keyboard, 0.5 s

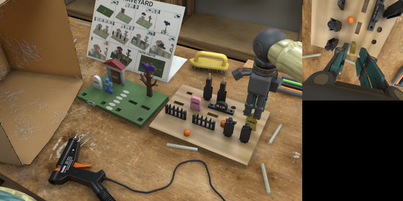R 297 677 718, 0 100 0, 51 0 86, 29. Base. Camera 782, -3 66 75, 100 4 0

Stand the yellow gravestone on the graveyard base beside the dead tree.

> f35
